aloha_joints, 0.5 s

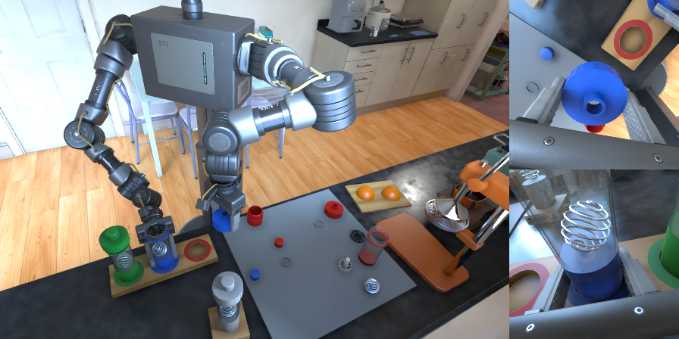R joints 48 8 -108 75 27 -26 -119, 552 123 41, 66 67 -34, 71 -70 0, 56. L joints 102 41 -114 117 -72 1 139, 462 288 201, -1 0 -100, -42 -91 0, 68. Torso joints 933. Base. Camera 945 514 835, -73 -22 -65, -34 94 5
[1.786, 0.722, -1.996, 2.040, -1.253, 0.023, 2.429, 0.61, 0.842, 0.131, -1.890, 1.316, 0.474, -0.453, -2.076, 0.51, 0.933, 0.000, 0.000, 0.000]

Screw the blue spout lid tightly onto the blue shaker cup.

[1.816, 0.408, -1.979, 1.783, -1.221, 0.160, 2.688, 0.56, 0.842, 0.130, -1.890, 1.315, 0.471, -0.454, -2.075, 0.42, 0.933, 0.000, 0.000, 0.000]
